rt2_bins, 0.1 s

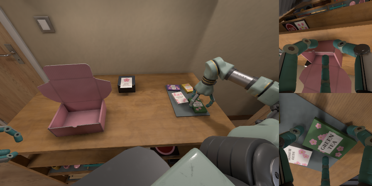R 285 -596 34, 0 0 -100, -87 50 0, 99, tips 0 -58 147, 50 29 147, -49 29 147. L 442 227 151, 3 -42 -91, 28 87 -40, 38, tips 0 27 147, 23 -13 146, -23 -14 147. Base. Head -33 42. Camera 94 -47 524, 62 -41 -67, -55 -84 0

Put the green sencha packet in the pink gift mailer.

0 128 128 128 128 128 128 77 128 128 128 128 128 128 128 128 128 128 128 128 128 128 128 186 128 128 128 128 128 128 128 128 128 128 128 128 128 128
